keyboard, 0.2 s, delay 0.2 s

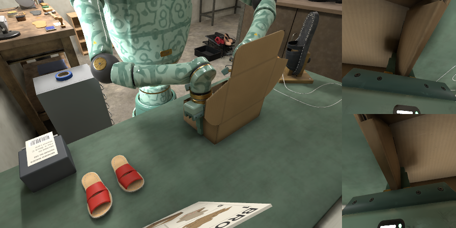R 88 481 504, 7 99 -11, 80 1 60, 9. L 278 478 638, 16 99 -6, 81 -9 58, 16. Base. Camera 502, -3 63 78, 100 5 0

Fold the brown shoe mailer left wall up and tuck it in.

R> x2 L> f3 x2
